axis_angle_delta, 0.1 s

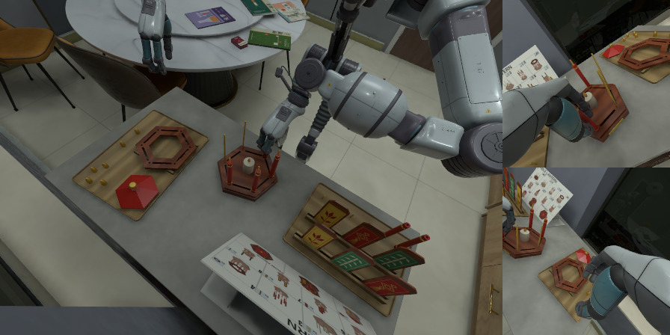R 564 -361 252, 0 0 -100, 91 42 0, 56, tips 21 20 153, 33 96 154, 9 96 154. L 518 39 100, 1 -2 -100, -100 -1 -1, 11, tips 21 -41 154, 34 -75 155, 9 -71 154. Base. Camera 970 216 704, -48 -24 -85, -57 81 9

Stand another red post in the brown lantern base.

right position: 0.0 0.0 0.0; gripper: 5.6; thumb: 0.0 0.0 0.0; middle: 0.0 0.0 0.0
left position: 0.0 0.0 2.5; gripper: 2.8; thumb: 0.0 0.9 -0.1; index: 0.0 -1.0 -0.1; middle: 0.0 -1.2 0.0
base: 0.0 0.0 0.0
